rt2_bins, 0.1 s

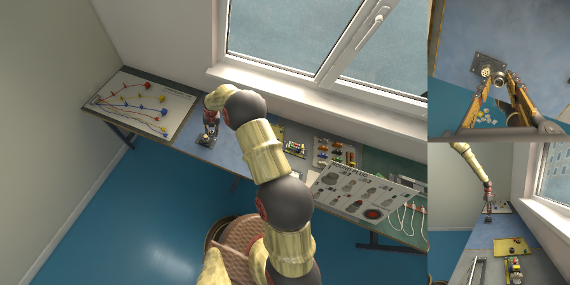R 540 463 125, 0 -1 -100, 44 -90 1, 39. Camera 38 226 1050, 42 19 -89, 41 -91 0

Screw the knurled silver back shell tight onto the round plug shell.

0 126 134 125 127 127 136 198
